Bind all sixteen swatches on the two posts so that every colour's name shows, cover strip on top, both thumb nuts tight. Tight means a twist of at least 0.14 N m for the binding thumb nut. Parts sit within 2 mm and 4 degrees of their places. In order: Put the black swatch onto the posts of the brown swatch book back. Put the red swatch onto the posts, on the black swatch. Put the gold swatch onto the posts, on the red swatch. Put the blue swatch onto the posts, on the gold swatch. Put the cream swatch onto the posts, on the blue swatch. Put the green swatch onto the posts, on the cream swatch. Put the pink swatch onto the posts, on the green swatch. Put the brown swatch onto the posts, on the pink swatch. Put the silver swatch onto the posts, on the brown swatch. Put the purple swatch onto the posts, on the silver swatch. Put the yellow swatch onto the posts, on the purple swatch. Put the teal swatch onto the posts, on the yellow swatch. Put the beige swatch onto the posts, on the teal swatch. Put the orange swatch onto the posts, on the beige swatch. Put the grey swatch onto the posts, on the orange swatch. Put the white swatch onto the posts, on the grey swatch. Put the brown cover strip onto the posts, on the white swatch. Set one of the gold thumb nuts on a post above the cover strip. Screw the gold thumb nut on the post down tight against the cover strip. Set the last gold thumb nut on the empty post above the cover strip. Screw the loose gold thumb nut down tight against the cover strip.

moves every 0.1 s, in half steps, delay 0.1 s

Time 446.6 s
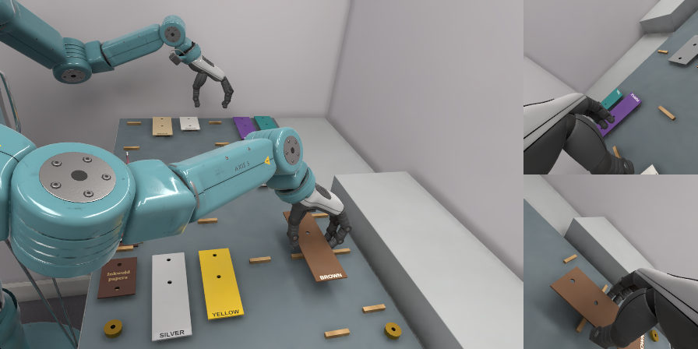C532 R532610377500600500596500527052t517515625i521582626m504582626e461551316 L470601510500600500403500475065t515493624i522414626m504413626e379575494

Re484472524 Le492468486
R500500500e484472524 Le494468487
Re485474526 Le494468487
Re485474526 L500500500e496470488
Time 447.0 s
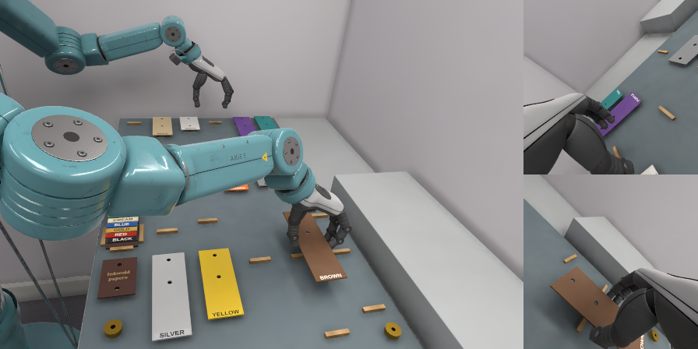C532 R532610377500600500596500527052t517515625i521582626m504582626e457545321 L470601510500600500403500475065t515493624i522414626m504413626e378567491

R500500500e486476525 L500498500e498472488
R500498500e489480523 Le497476490
Re489482522 Le498480493
Re491486518 Le498484493
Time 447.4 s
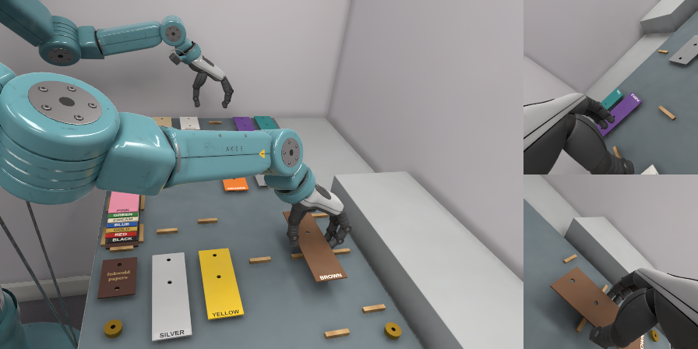C532 R532610377500600500596500527052t517515625i521582626m504582626e454540326 L470601510500600500403500475065t515493624i522414626m504413626e377561488

R500498500 L500498500
hold
hold
hold
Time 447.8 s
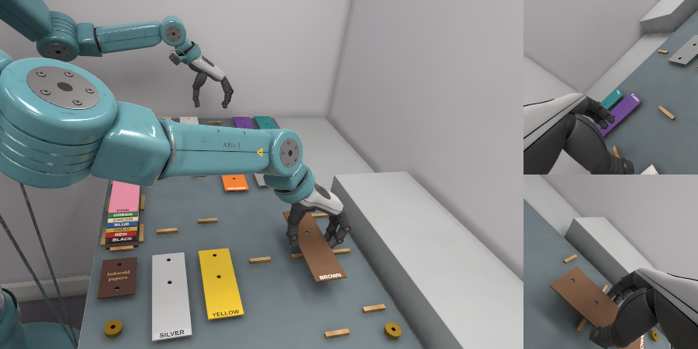C532 R532610377500600500596500527052t517515625i521582626m504582626e453538329 L470601510500600500403500475065t515493624i522414626m504413626e377559487

hold
hold
hold
R486498508
R469496514
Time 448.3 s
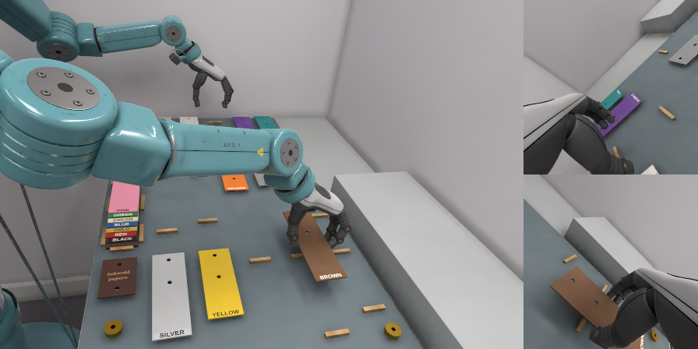C532 R531609377500600500596500527052t517515625i521582626m504582626e453538328 L470601510500600500403500475065t515493624i522414626m504413626e377559487

R449494521500502500500
R435494528
R420492535
R409490541e492508476
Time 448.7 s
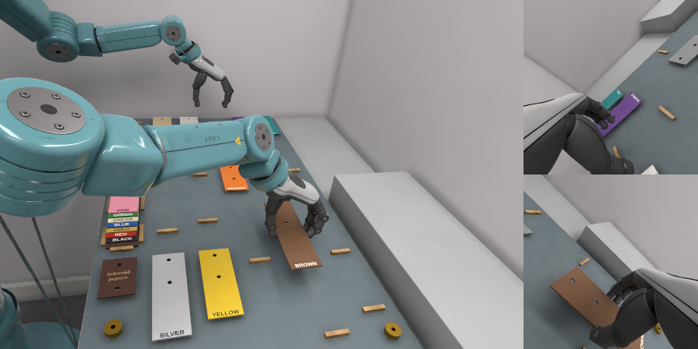C532 R520608382500600500597500526052t517515625i521582626m504582626e453541321 L470601510500600500403500475065t515493624i522414626m504413626e377559487

R401490543
R401490545
R399492544
R400490547499502502500
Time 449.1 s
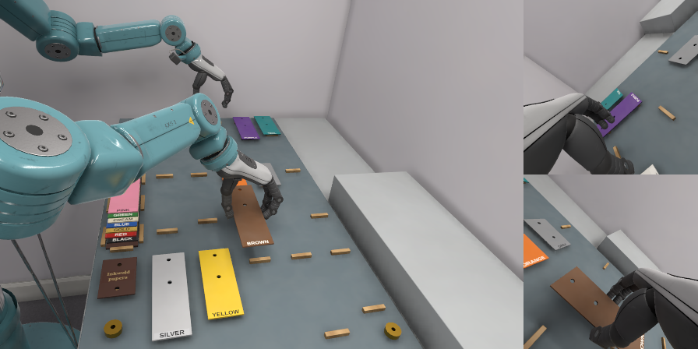C532 R499606392501600500597499526052t517515625i521582626m504582626e451544317 L470601510500600500403500475065t515493624i522414626m504413626e377559487

R399490544e492516520
R401488545e492514527
R401490545e487516534
R398490546e484520541
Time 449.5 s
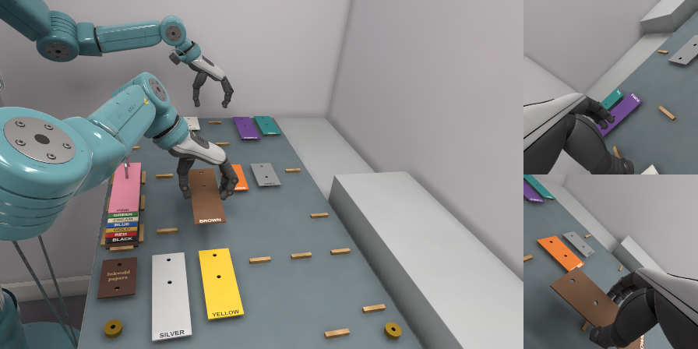C532 R477604401500600500597500525052t517515625i521582626m504582626e448547321 L470601510500600500403500475065t515493624i522414626m504413626e377559487

R399490544e482522547
R401492545e478522551
R403490546e475520557
R404490542500502500500e473518558
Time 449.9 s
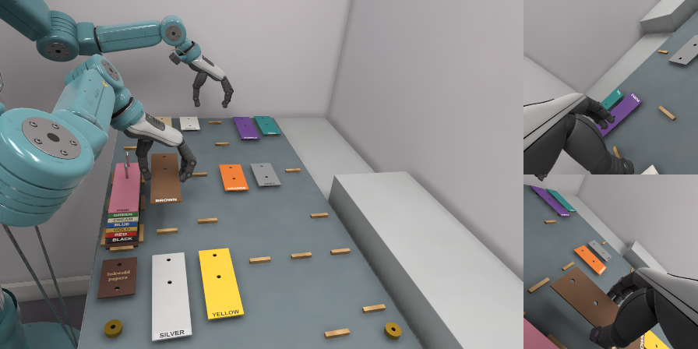C532 R456602411500600500597500525052t517515625i521582626m504582626e444552330 L470601510500600500403500475065t515493624i522414626m504413626e377559487

R414490537
R429494532
R447502524
R464512516
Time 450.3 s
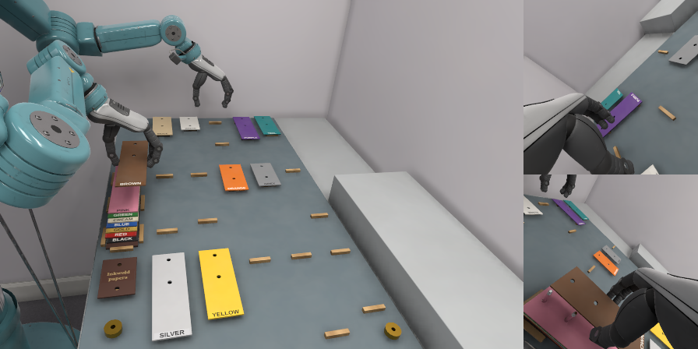C532 R438600418500600500597500524052t517515625i521582626m504582626e438556342 L470601510500600500403500475065t515493624i522414626m504413626e377559487

R480518507
R491520505
R497514501
hold
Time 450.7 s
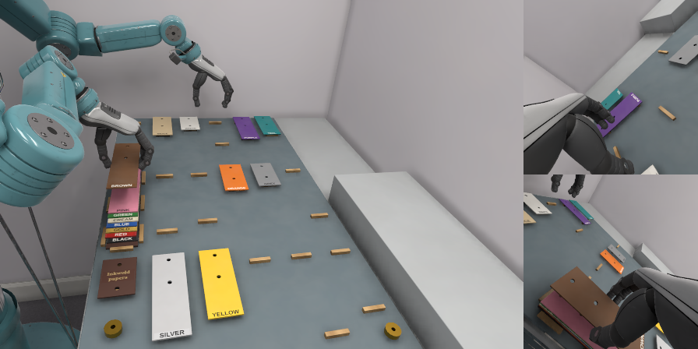C532 R434604420500600500597500524052t517515625i521582626m504582626e435558345 L470601510500600500403500475065t515493624i522414626m504413626e377559487

hold
hold
R500502500500498500500
R501506498498498499500
R501506498
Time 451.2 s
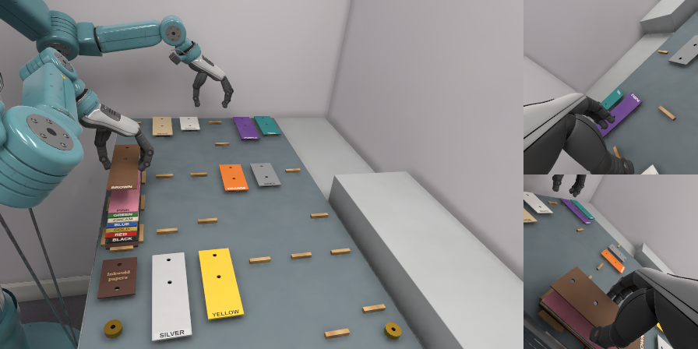C532 R434604420500600500597500525052t517515625i521582626m504582626e435558345 L470601510500600500403500475065t515493624i522414626m504413626e377559487

R498506499
hold
R500504500
R502506501
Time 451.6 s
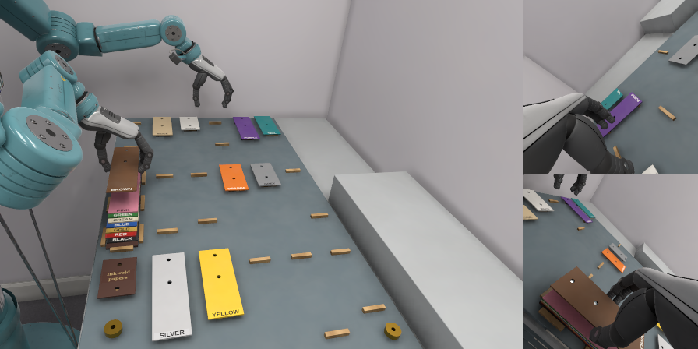C532 R434605420500600499597500525052t517515625i521582626m504582626e434558344 L470601510500600500403500475065t515493624i522414626m504413626e377559487

R500506500
R500504500
R500504500
hold
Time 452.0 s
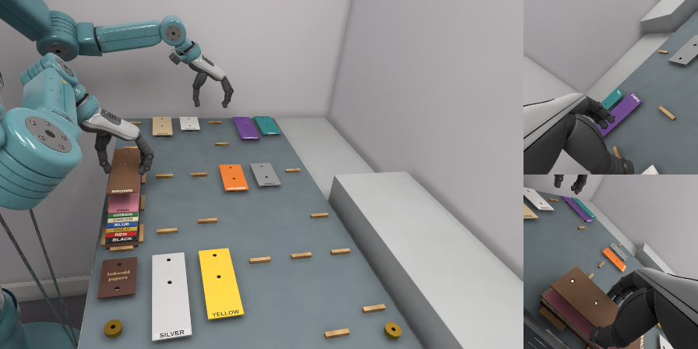C532 R434606420500600499597500525052t517515625i521582626m504582626e434559344 L470601510500600500403500475065t515493624i522414626m504413626e377559487

hold
hold
R500504500
R500510500
R501514498e488512493
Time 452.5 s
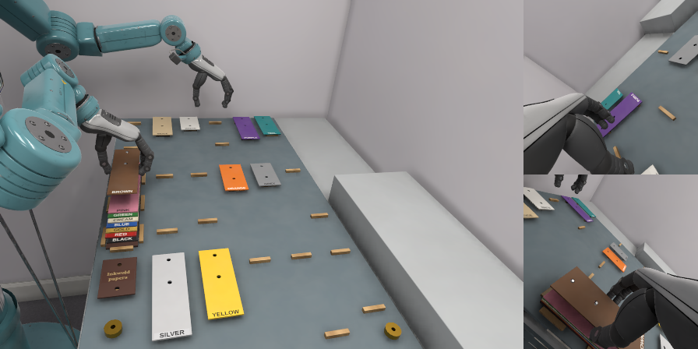C532 R434607420500600499597500525052t517515625i521582626m504582626e434559344 L470601510500600500403500475065t515493624i522414626m504413626e377559487

R501514498e483516493
R500514500
R500512500
hold
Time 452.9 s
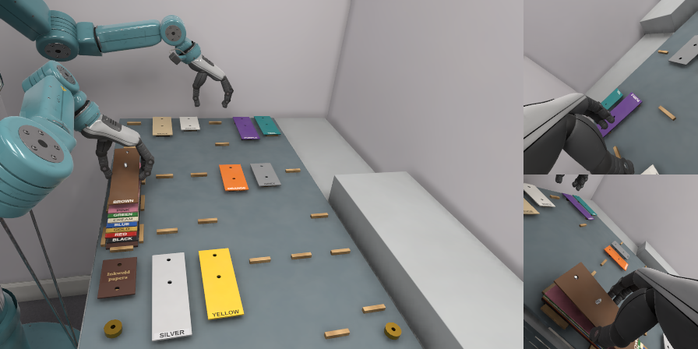C532 R434610420500600499597500525052t517515625i522581626m504582626e431561343 L470601510500600500403500475065t515493624i522414626m504413626e377559487

hold
R500502500t499503499
Rt498502499
hold
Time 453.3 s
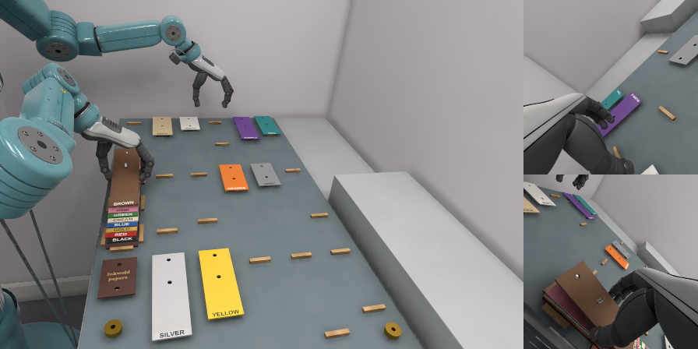C532 R434611420500600499597500525051t517515625i521580626m504582626e431561343 L470601510500600500403500475065t515493624i522414626m504413626e377559487

R500496500496498500500t498504499m500498500
R500492500491498501500t498506500m500497500
R500492500488500502500t498508500
R499492502488500502500
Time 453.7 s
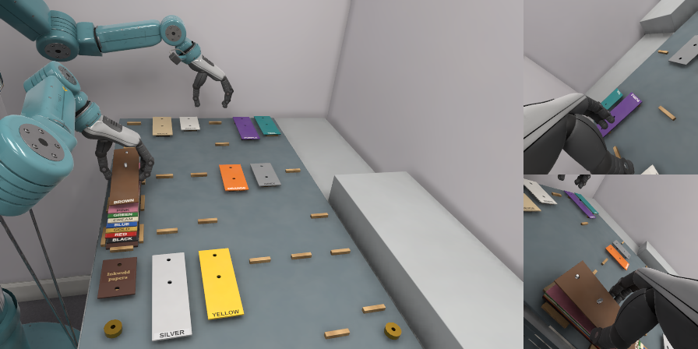C532 R434610420500600496597501526050t516515624i521579626m504581626e431561345 L470601510500600500403500475065t515493624i522414626m504413626e377559487

R499490502487500499500t499503500m500498500
R499490502489500500500
Rt499502499m500498500
Rt499501499
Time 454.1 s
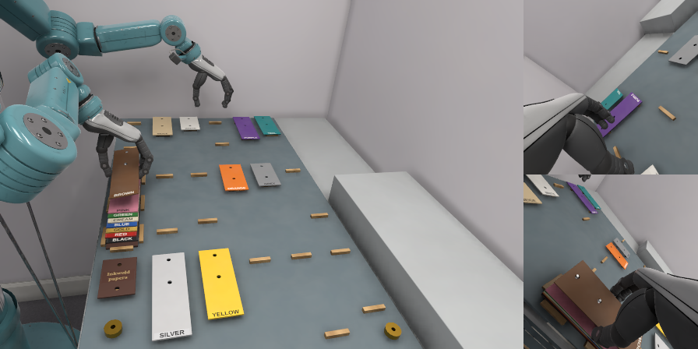C532 R434608420499599487597504525047t515517625i521579626m504579626e431559349 L470601510500600500403500475065t515493624i522414626m504413626e377559487

hold
Rt499502500
hold
hold
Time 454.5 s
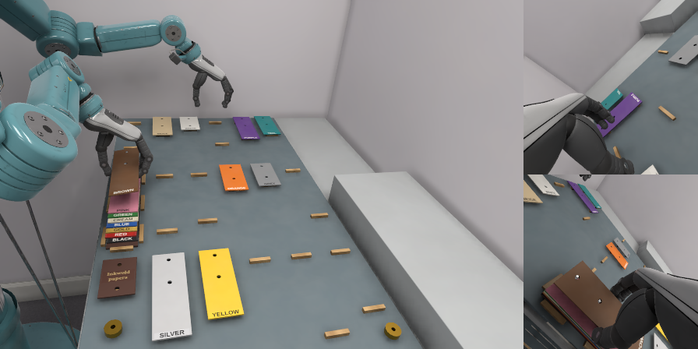C532 R434608420499599487597504525047t514516624i521579626m504577626e431559349 L470601510500600500403500475065t515493624i522414626m504413626e377559487

hold
hold
hold
R502502501498500506500
R502502501496502511500
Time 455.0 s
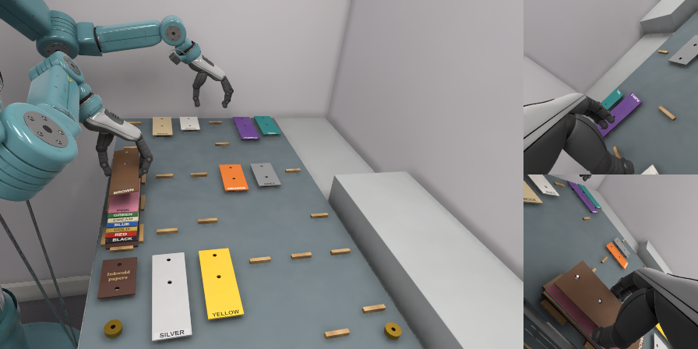C532 R434608420499599487597504525047t514516624i521579626m504577626e431559349 L470601510500600500403500475065t515493624i522414626m504413626e377559487

R502504501497502512500
R500506500497502512500i500498500
R500508500497502514500t500502500i500497500
R499512502497502512500t501503500
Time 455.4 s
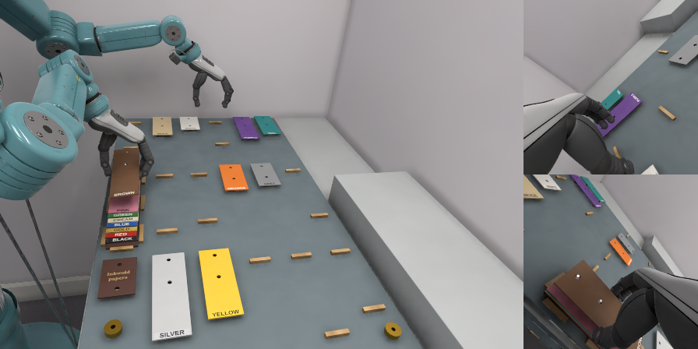C532 R434609420491598484596513524046t514516624i521578626m504577626e431559349 L470601510500600500403500475065t515493624i522414626m504413626e377559487

R499514502499502508500t501504500i500497500
R500512500t501505500
R500506500500500500500
hold
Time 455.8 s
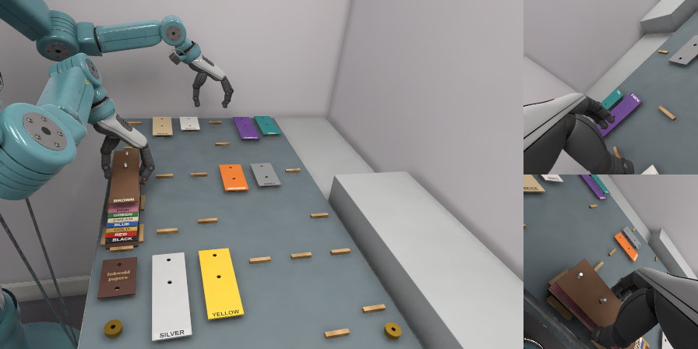C532 R434611420484597483596519522045t514517625i521577626m504577626e430560350 L470601510500600500403500475065t515493624i522414626m504413626e377559487

Rt500500499
hold
hold
R500498500t501502499
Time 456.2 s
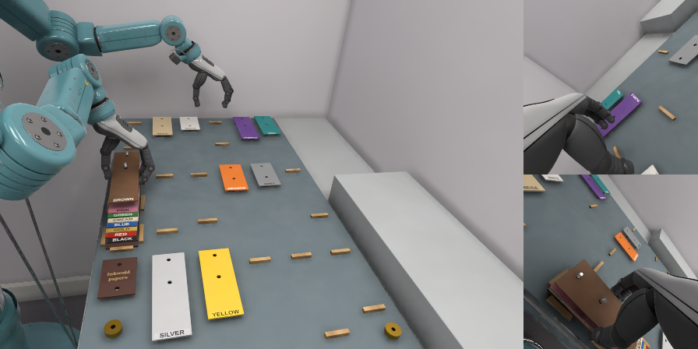C532 R434612420485597483596519522046t514516624i521577626m504577626e430560350 L470601510500600500403500475065t515493624i522414626m504413626e377559487

R500496500t501504500
R500494500t501505500
R500494500
hold
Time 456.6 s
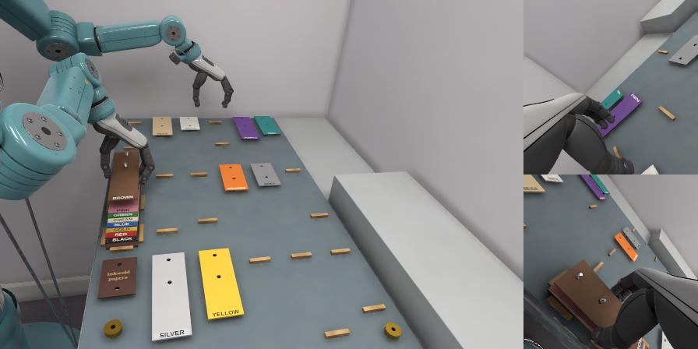C532 R434611420485597483596519522045t515516624i521577626m504577626e430560350 L470601510500600500403500475065t515493624i522414626m504413626e377559487

hold
R501500498
hold
R500500500
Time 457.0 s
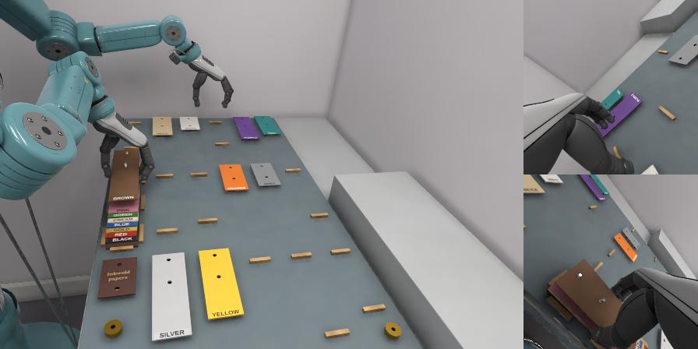C532 R434611420485597483596519522045t515517624i521577626m504577626e430559350 L470601510500600500403500475065t515493624i522414626m504413626e377559487

hold
hold
hold
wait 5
R500500500496500500500
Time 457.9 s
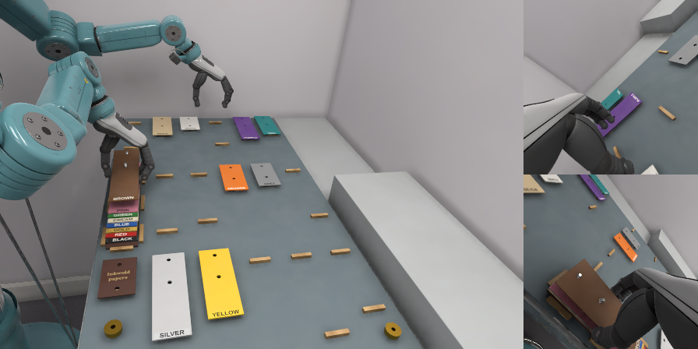C532 R434611420485597483596519522045t515517624i522577626m504577626e430559350 L470601510500600500403500475065t515493624i522414626m504413626e377559487

R499502502490500498500
R499506502488502497500
R500512500489502500500
R500516500
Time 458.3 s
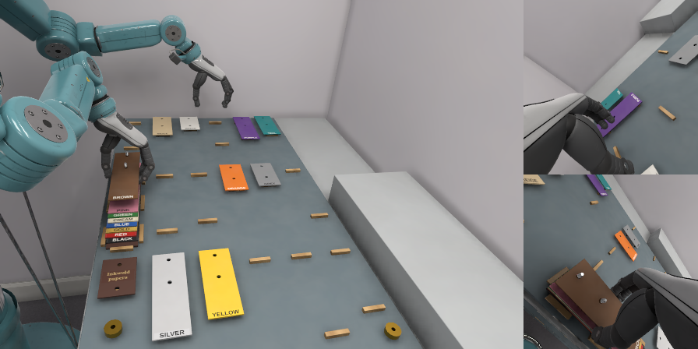C532 R434611420485596477596520520045t515517624i522577626m504577626e429559353 L470601510500600500403500475065t515493624i522414626m504413626e377559487

R498516499
R497516497t500501500
R497516497497500501500t501502501
Rt501504501
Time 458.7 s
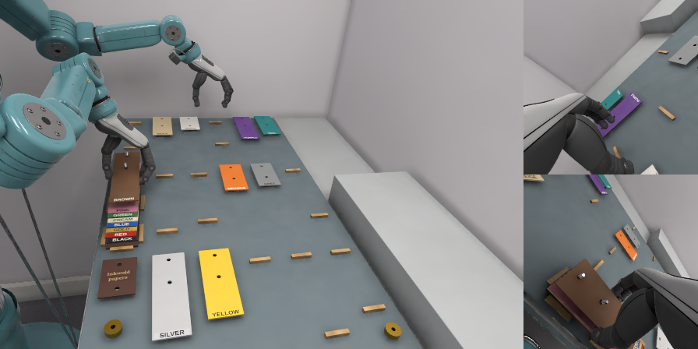C532 R434612420486596476596519520046t515515624i521574625m504577626e428558354 L470600510500600500403500475065t515493624i522414626m504413626e377559487

Rt501506500i501501501
Rt501508499
R496516494498500506500t501506499
R494518493497500507500
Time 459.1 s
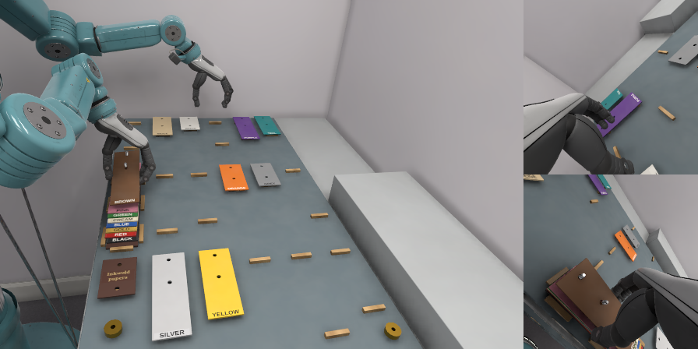C532 R434612420487596476596518520045t515516625i521574625m504577626e428558354 L470600510500600500403500475065t515493624i522414626m504413626e377559487

R494520493
R495522491497500507500
R495524491
hold
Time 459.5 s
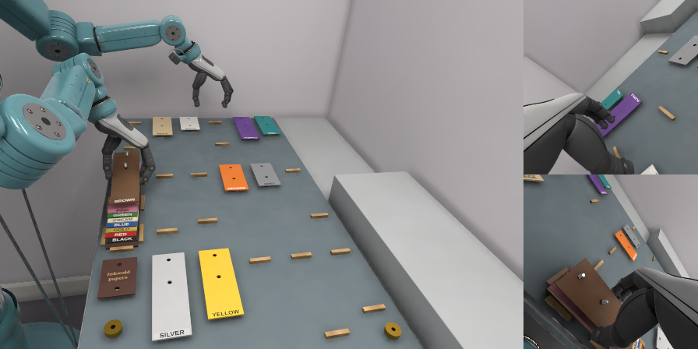C532 R434612420486596477596519520045t515516625i521575625m504577626e428558354 L470600510500600500403500475065t515493624i522414626m504413626e377559487

R494524493495500507500t501502499
Rt501503499
Rt501504499
R492522493t501506499
Rt502508499
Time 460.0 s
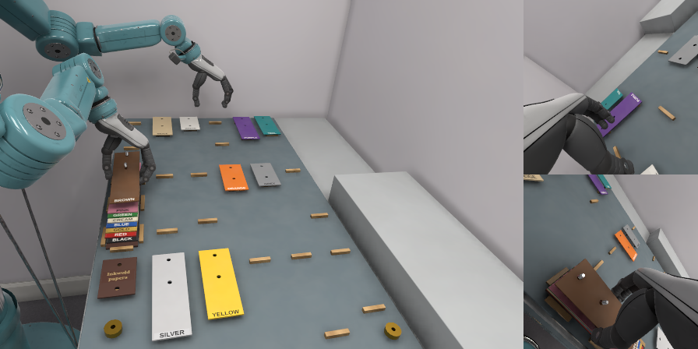C532 R434612420486596477596519520045t515515624i520574625m504577626e428558354 L470600510500600500403500475065t515493624i522414626m504413626e377559487

hold
hold
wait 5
R493526491493500508500
R493528491488502508500
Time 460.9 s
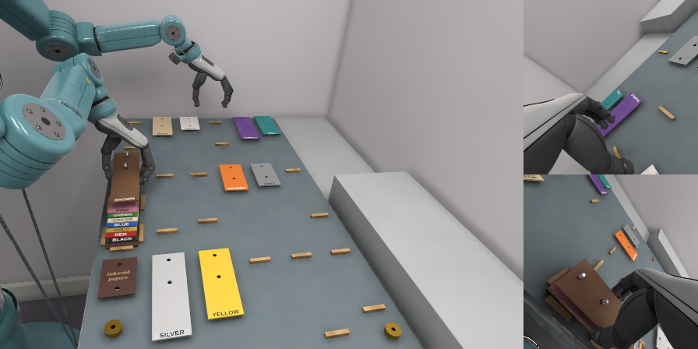C532 R434612420486596476596519520044t515516624i521575625m504577626e428559354 L470600510500600500403500475065t515493624i522414626m504413626e377559487

R493534491486504509500
R491538490487504512500
R492542488489502511500t501501501
R490546487t502502501
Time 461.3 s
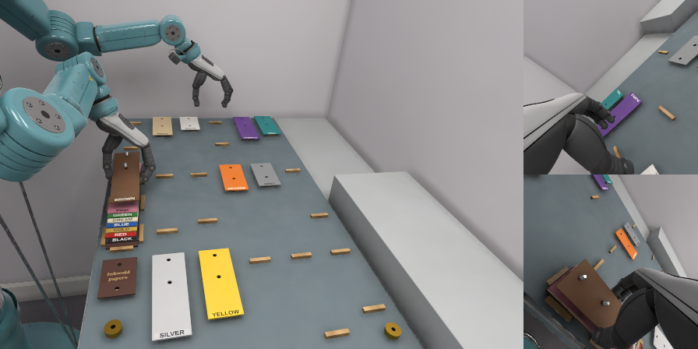C532 R434612421486595472597520517045t514516624i520574625m504577626e427557357 L470600510500600500403500475065t515493624i522414626m504413626e377559487

hold
R487544484t503506500i501502501
Rt503509499
Rt503510499
